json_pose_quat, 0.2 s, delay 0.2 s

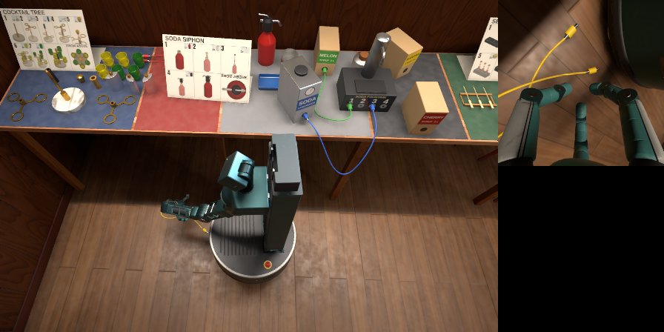R 416 -158 139, -45 18 -87, -16 95 28, 33, tips 0 -25 152, 21 12 152, -21 12 153. Base. Camera 23 565 2069, -1 -49 -87, -100 3 -1
{"arm": {"position": [0.416, -0.158, 0.139], "rotation": [0.222, 0.110, -0.962, -0.118], "gripper": 0.033, "thumb": [0.000, -0.025, 0.152], "index": [0.021, 0.012, 0.152], "middle": [-0.021, 0.012, 0.153]}, "base": [0.000, 0.000, 0.000]}

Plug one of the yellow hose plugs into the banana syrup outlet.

{"arm": {"position": [0.330, -0.174, 0.089], "rotation": [0.320, 0.190, -0.922, -0.105]}}
